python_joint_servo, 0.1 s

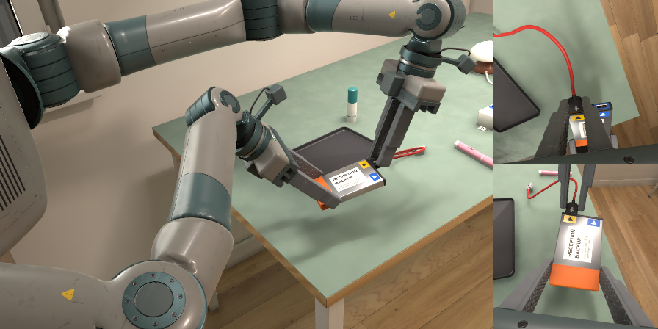R joints 73 -15 -84 94 -147 87 70, 547 331 107, 58 38 -72, 55 -83 0, 74. L joints 93 50 -90 70 -74 103 56, 637 416 134, -25 -17 -95, 55 -83 0, 21. Torso joints 635. Camera 685 -316 606, -34 76 -55, 93 34 -10
right.servo_j([1.280, -0.263, -1.459, 1.646, -2.573, 1.520, 1.218])
right.gripper.move(0.074)
left.servo_j([1.623, 0.867, -1.567, 1.227, -1.299, 1.798, 0.983])
left.gripper.move(0.021)
torso.move(0.635)

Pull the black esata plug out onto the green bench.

right.servo_j([1.277, -0.257, -1.462, 1.664, -2.578, 1.526, 1.226])
right.gripper.move(0.064)
left.servo_j([1.624, 0.862, -1.567, 1.214, -1.300, 1.800, 0.975])
left.gripper.move(0.000)
